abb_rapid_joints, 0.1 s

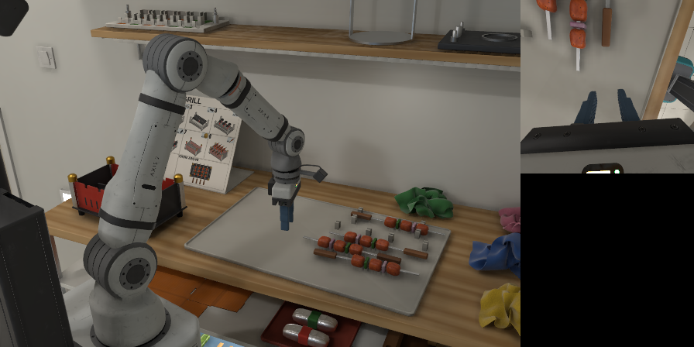R joints 10 20 116 1 44 58, 512 -80 955, 1 1 -100, -93 -36 -1, 33. Torso joints 480. Base. Camera -457 -775 1638, 71 57 -42, 61 -79 -3
MoveAbsJ [10.2,19.6,115.6,0.5,44.5,58.3], vmax, fine, tool0;
g_MoveTo 32.9;
Set_torso [480.0];
Set_base [0.0,0.0,0.0];

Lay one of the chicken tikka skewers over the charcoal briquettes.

MoveAbsJ [16.2,24.0,110.6,0.5,45.1,58.0], vmax, fine, tool0;
Set_base [-0.1,0.0,0.0];
